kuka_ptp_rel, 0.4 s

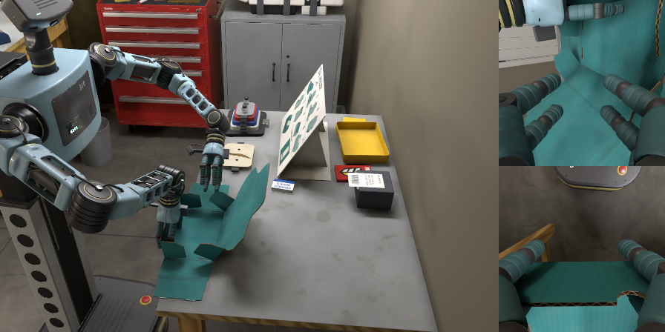R joints 72 25 -106 100 75 -72 -16, 365 -54 818, -10 -1 -99, -8 100 0, 70, tips 19 -43 132, 19 43 131, -19 45 130, -19 -45 130. L joints 46 54 -68 98 119 -44 -73, 461 79 926, 8 -85 -52, -5 52 -85, 40, tips 18 28 131, 19 -28 131, -19 -28 131, -19 28 131. Torso joints 746. Base. Camera 824 -1050 1826, -17 80 -58, 98 20 -1

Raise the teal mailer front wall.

R: PTP_REL {A1 0.02, A2 -0.05, A3 0.01, A4 -0.02, A5 0.02, A6 -0.04, A7 0.02}
R: GRIP(68.9)
R: SET_thumb({thumb_x 0.0, thumb_y 0.8, thumb_z -1.1})
R: SET_middle({middle_x 0.0, middle_y -2.4, middle_z 0.6})
R: SET_ring({ring_x 0.0, ring_y 2.1, ring_z 0.1})
L: PTP_REL {A1 -2.66, A2 2.42, A3 -1.24, A4 3.90, A5 1.97, A6 3.43, A7 -2.85}
L: GRIP(39.7)
